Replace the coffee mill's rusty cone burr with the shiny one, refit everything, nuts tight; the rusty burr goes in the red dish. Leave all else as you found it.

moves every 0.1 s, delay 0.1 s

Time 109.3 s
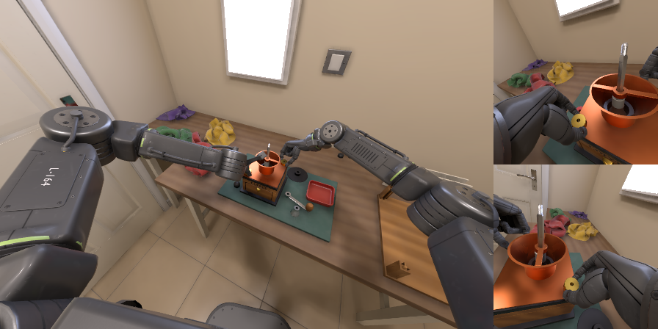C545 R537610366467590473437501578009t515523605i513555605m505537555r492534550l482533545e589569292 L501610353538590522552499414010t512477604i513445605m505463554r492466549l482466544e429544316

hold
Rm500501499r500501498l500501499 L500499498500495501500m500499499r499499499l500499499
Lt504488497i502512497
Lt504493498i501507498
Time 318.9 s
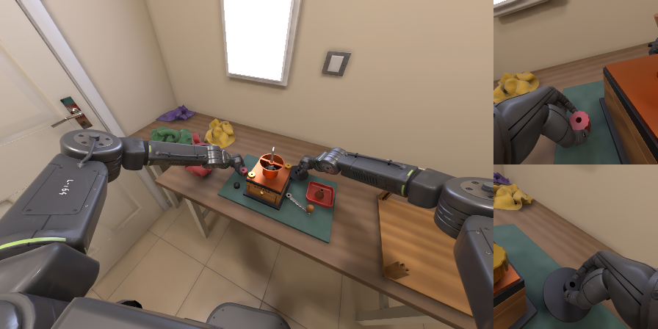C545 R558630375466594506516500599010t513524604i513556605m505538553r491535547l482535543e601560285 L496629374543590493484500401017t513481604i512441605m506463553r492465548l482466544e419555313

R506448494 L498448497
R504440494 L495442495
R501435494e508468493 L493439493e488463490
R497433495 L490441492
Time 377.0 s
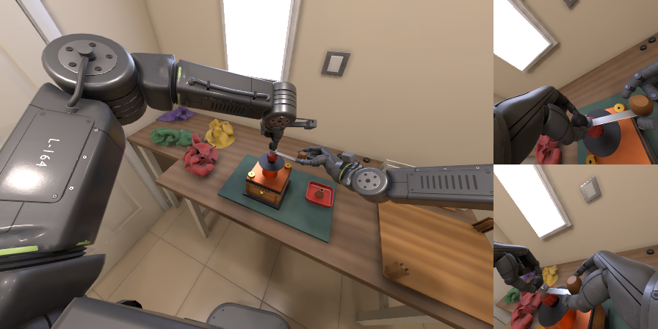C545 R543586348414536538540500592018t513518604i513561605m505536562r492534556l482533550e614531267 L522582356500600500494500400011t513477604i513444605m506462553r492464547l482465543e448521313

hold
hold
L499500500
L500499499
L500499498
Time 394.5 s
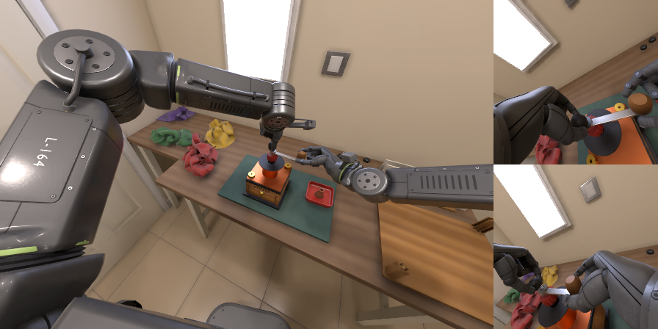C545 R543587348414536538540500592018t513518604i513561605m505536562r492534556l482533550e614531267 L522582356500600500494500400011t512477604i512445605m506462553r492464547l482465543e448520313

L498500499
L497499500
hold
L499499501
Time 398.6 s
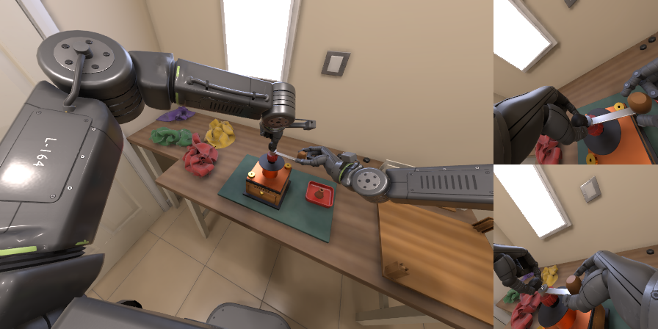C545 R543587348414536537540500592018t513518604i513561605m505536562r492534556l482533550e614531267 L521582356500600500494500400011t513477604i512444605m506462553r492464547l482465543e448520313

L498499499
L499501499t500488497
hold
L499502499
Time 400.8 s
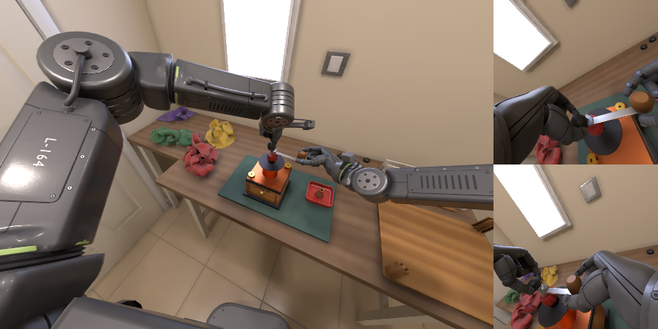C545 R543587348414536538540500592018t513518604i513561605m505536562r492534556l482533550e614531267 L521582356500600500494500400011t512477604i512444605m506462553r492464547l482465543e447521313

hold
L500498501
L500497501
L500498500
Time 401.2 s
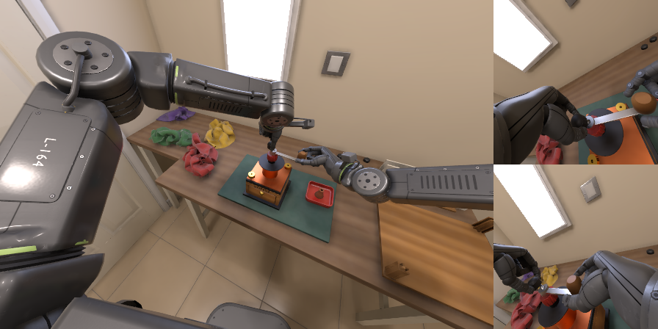C545 R543586348414536538540500592018t513518604i513561605m505536562r492534556l482533550e614531267 L521582357500600500494500400011t512477604i512444605m506462553r492464547l482465543e448521313

L499500499
L499501499
L499502499
Lt502488497
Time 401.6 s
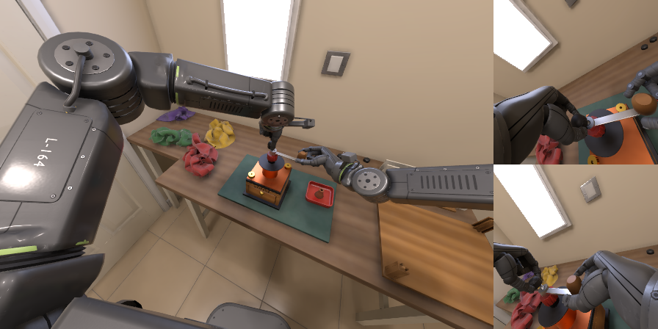C545 R543586348414536538540500592018t513518604i513561605m505536562r492534556l482533550e614531267 L521582357500600500494500400011t512477604i512444605m506462553r492464547l482465543e448521313

L499501499
L499502499
hold
L499501498
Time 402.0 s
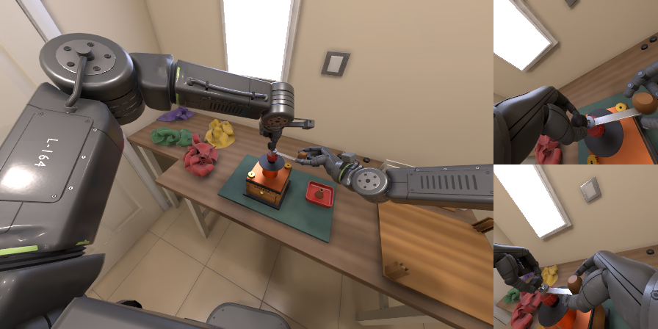C545 R543586348414536538540500592018t513518604i513561605m505536562r492534556l482533550e615531267 L521582357500600500494500400011t513477604i512444605m506462553r492464547l482465543e448521313

L499499499
L500498500
L500499500
hold
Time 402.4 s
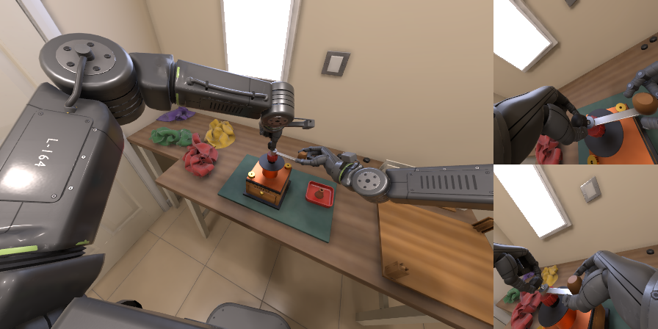C545 R543587348414536538540500592018t513518604i513561605m505536562r492534556l482533550e614531267 L521582357500600500494500400012t513477604i512444605m506462553r492464547l482465543e448521313

L500501499
hold
L499502499
hold
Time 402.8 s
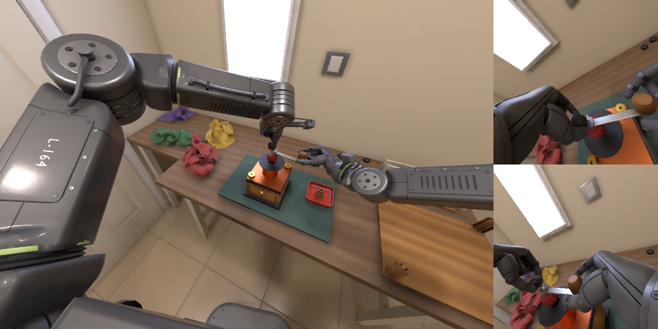C545 R543586348415536538540500592018t513518604i513561605m505536562r492534556l482533550e615531267 L522582357500600500494500400011t513477604i512444605m506462553r492464547l482465543e448521313

L501500499
L502499499
L499500499
hold
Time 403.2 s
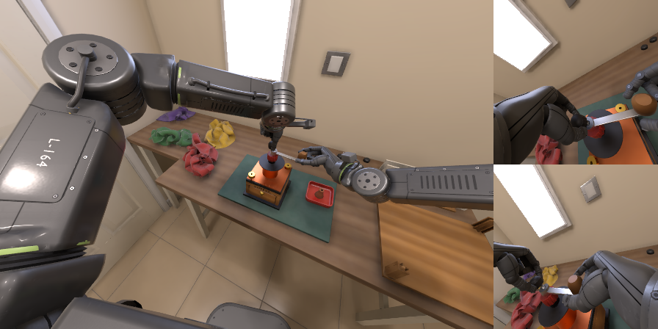C545 R543587348415536538540500592018t513518604i513561605m505536562r492534556l482533550e615531267 L522582357500600500494500400011t512477604i512444605m506462553r492464547l482465543e448521313

hold
hold
hold
L500500499
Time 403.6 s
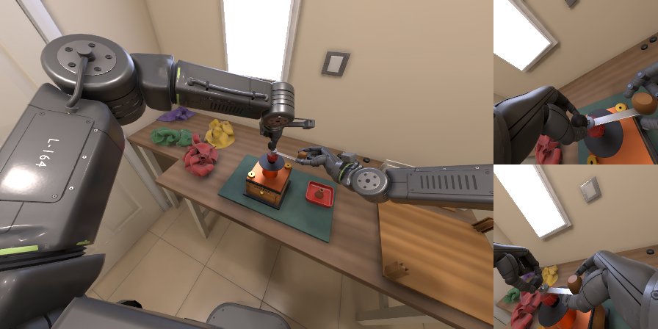C545 R543587348414536538540500592018t513518604i513561605m505536562r492534556l482533550e614531267 L521582357500600500494500400011t513477604i512444605m506462553r492464547l482465543e448521313

L502499499
hold
L502498498
L501498497
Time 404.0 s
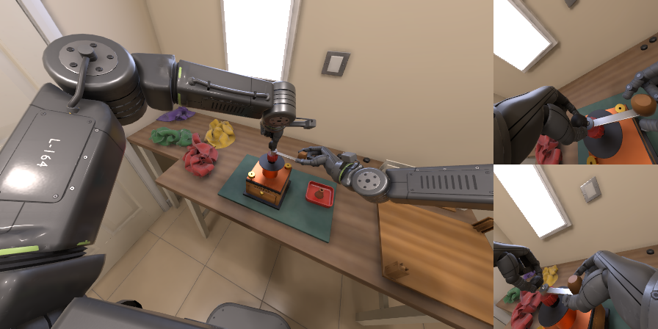C545 R543587348415536538540500592018t513518604i513561605m505536562r492534556l482533550e615531267 L522582357500600500494500400011t512477604i512444605m506462553r492464547l482465543e448521313

hold
L500498497
L500497497
hold
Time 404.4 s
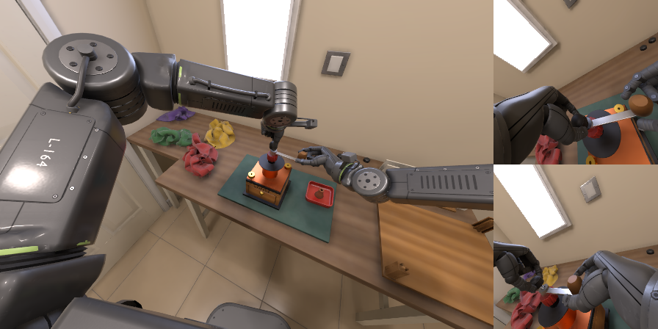C545 R543587348414536538540500592018t513518604i513561605m505536562r492534556l482533550e614531267 L523582356500600500494500400012t513477604i512444605m506462553r492464547l482465543e449521313

L499499498
L499501499
L499502499
L499502499
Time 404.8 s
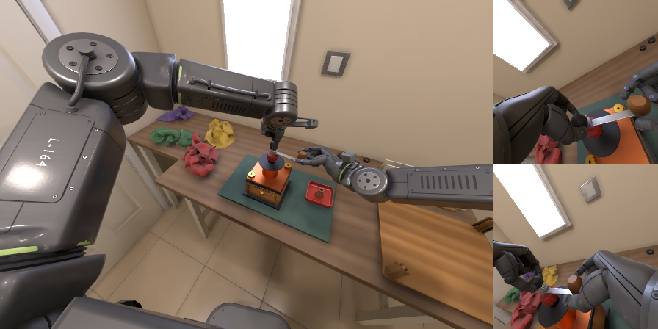C545 R543586348414536538540500592018t513518604i513561605m505536562r492534556l482533550e614531267 L523582356500600500494500400012t513477604i512444605m506462553r492464547l482465543e449521313

hold
L499501499
L498502499
L498501500
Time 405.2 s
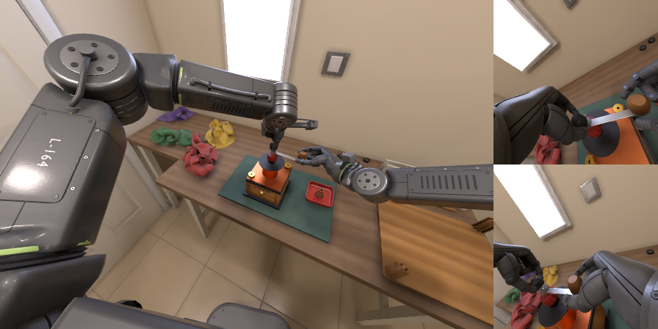C545 R543586348414536538540500592018t513518604i513561605m505536562r492534556l482533550e614531267 L523582356500600500494500400011t513477604i512444605m506462553r492464547l482465543e449521313

hold
L498499500
L498499498
hold
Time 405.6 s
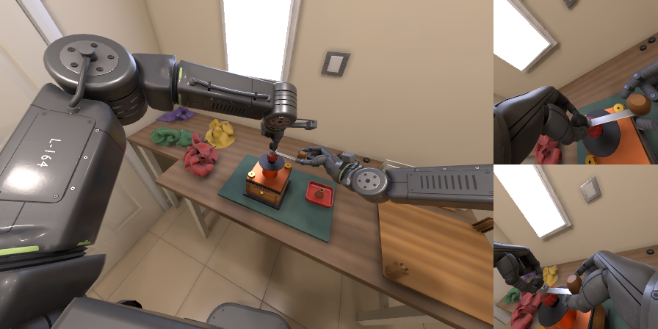C545 R543587348414536538540500592018t513518604i513561605m505536562r492534556l482533550e614531267 L522582356500600500494500400011t513477604i512444605m506462553r492464547l482465543e448521313

L498498497
hold
L498498498
L497497499
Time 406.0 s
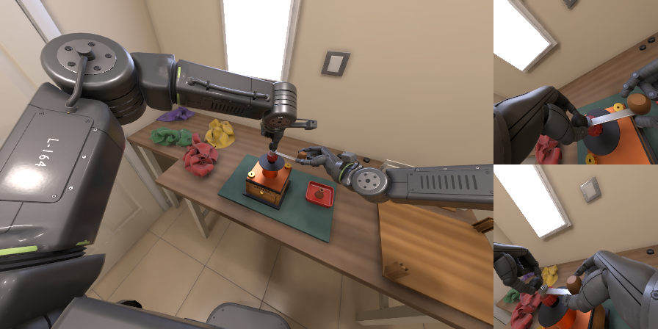C545 R543587348414536538540500592018t513518604i513561605m505536562r492534556l482533550e614531267 L522582356500600500494500400012t513477604i512444605m506462553r492464547l482465543e448521313

hold
L498499499
hold
L499502499
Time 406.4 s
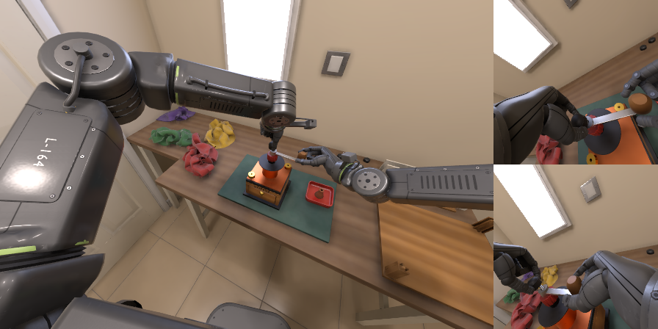C545 R543586348414536538540500592018t513518604i513561605m505536562r492534556l482533550e614531267 L522581356500600500494500400012t513477604i512444605m506462553r492464547l482465543e448521313

hold
L499502499
hold
L499502499
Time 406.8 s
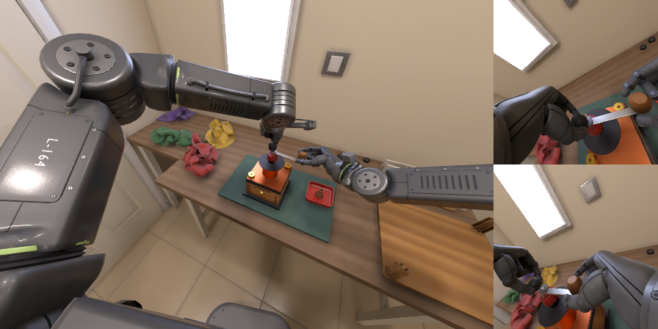C545 R543586348414536538540500592018t513518604i513561605m505536562r492534556l482533550e614531267 L522582356500600500494500400011t513477604i512444605m506462553r492464547l482465543e448521313

hold
L499501498
L499499499
L498499499
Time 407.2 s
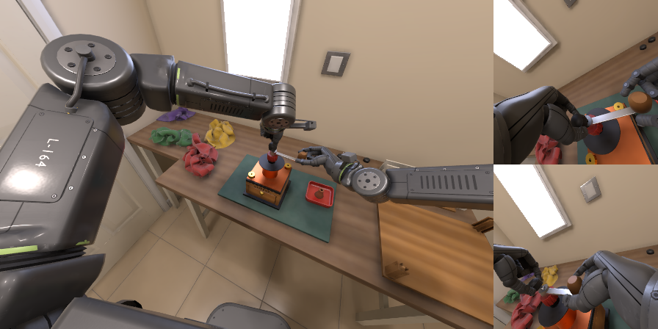C545 R543587348414536538540500592018t513518604i513561605m505536562r492534556l482533550e614531267 L522582356500600500494500400011t513477604i512444605m506462553r492464547l482465543e448521313

hold
L498500499
L498501499
hold
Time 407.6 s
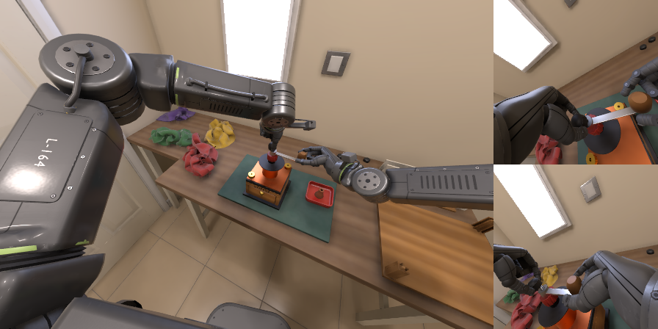C545 R543587348414536538540500592018t513518604i513561605m505536562r492534556l482533550e614531267 L521582356500600500494500400011t513477604i512444605m506462553r492464547l482465543e447521313

L499502499
L500501499
L499500499
L498499500
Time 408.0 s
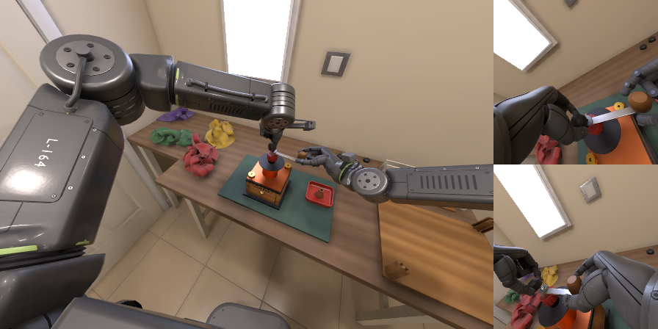C545 R543586348414536538540500592018t513518604i513561605m505536562r492534556l482533550e614531267 L522582356500600500494500400011t513477604i512444605m506462553r492464547l482465543e447522313

hold
hold
hold
L499497499
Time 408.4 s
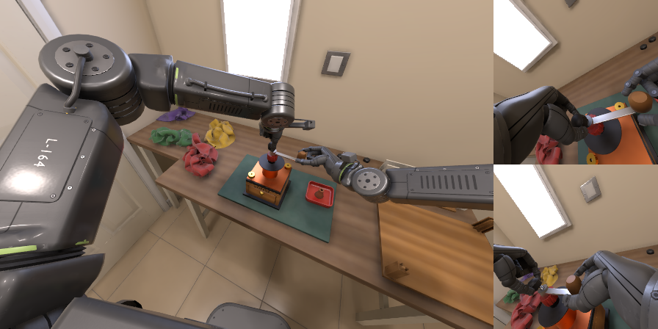C545 R543587348414536538540500592018t513518604i513561605m505536562r492534556l482533550e614531267 L521582356500600500494500400011t513477604i512444605m506462553r492464547l482465543e447521313

L499494498e502494497
L499492499e503490495
L499492498e503489495
L499494499e501492496
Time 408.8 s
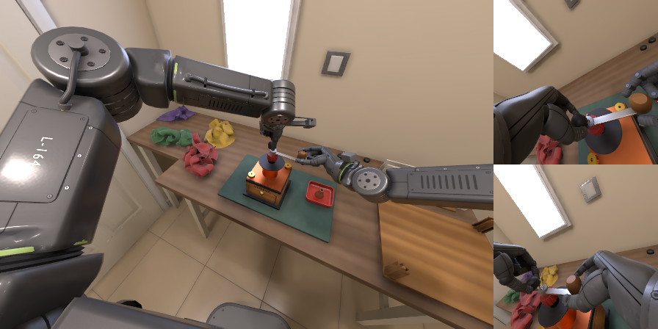C545 R543586348414536538540500592018t513518604i513561605m505536562r492534556l482533550e614531267 L521580356500600500494500400011t513477604i512444605m506462553r492464547l482465543e448519312

hold
hold
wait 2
L500500499
L500502500
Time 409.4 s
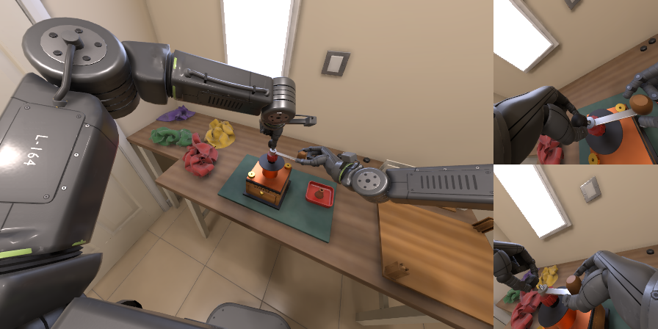C545 R543586348414536538540500592018t513518604i513561605m505536562r492534556l482533550e614531267 L521580356500600500494500400011t513477604i512444605m506462553r492464547l482465543e448518311

L500503500
L500504500
L499504499
L499505499
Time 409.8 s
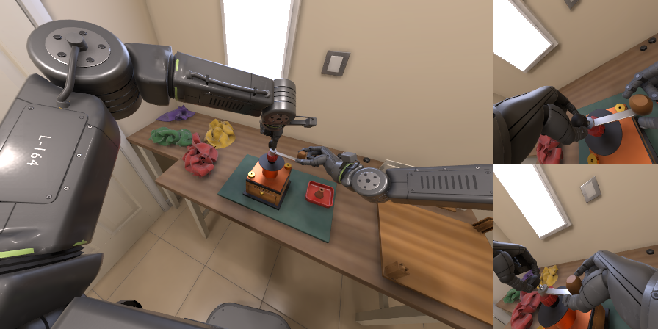C545 R543586348414536538540500592018t513518604i513561605m505536562r492534556l482533550e614531267 L522581356500600500494500400011t513477604i512444605m506462553r492464547l482465543e449518312

L499505499
L499505499
L499505499
L499499499
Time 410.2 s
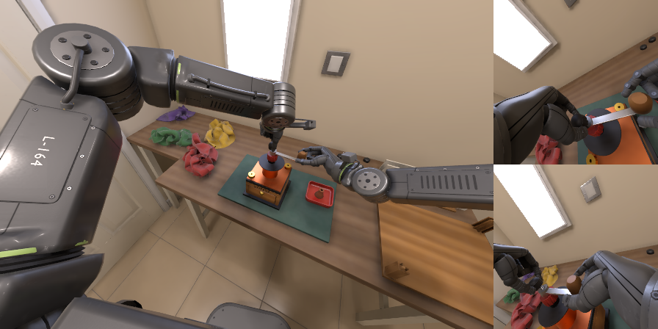C545 R543586348414536538540500592018t513518604i513561605m505536562r492534556l482533550e614531267 L522582356500600500494500400011t513477604i512444605m506462553r492464547l482465543e449519312

hold
hold
hold
hold
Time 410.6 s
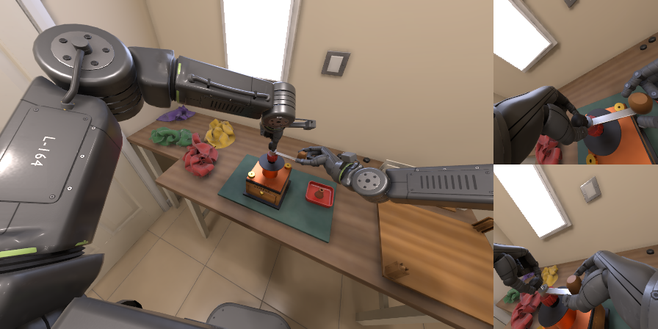C545 R543587348414536537540500592018t513518604i513561605m505536562r492534556l482533550e614531267 L522582356500600500494500400011t513477604i512444605m506462553r492464547l482465543e449519312

hold
hold
L499500499
L499501499
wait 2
